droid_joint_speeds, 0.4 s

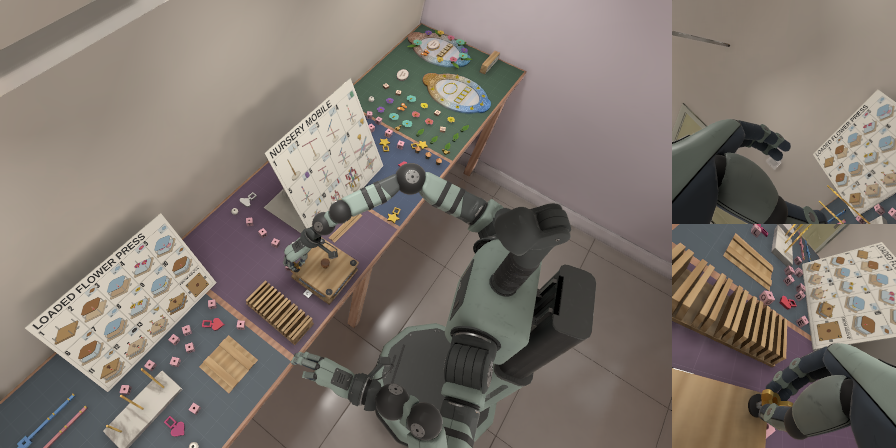R joints 104 10 60 68 33 -10 -65, 620 13 91, 0 0 -100, 71 70 0, 8, tips 13 29 105, 20 49 105, 6 50 105, -8 35 50. L joints 156 101 83 139 72 15 -54, 421 369 386, 71 0 -71, -71 -1 -71, 63, tips 12 -1 105, 20 -77 105, 5 -77 106, -8 -34 55. Torso joints 673. Base. Camera 304 613 1407, 16 -51 -84, -93 -37 4

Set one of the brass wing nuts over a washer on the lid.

[-0.03, -0.01, -0.02, -0.02, -0.03, 0.01, -0.01, 1.00, 0.000, 0.000, 0.000, 0.000, 0.000, 0.000, 0.000, 0.000, 0.000, 0.000, 0.000, 0.000, 0.00, 0.00, 0.00, 0.00, 0.00, 0.00, 0.00, 0.21, 0.000, 0.000, 0.000, 0.000, 0.000, 0.000, 0.000, 0.000, 0.000, 0.000, 0.000, 0.000, 0.000, 0.000, 0.000, 0.000]
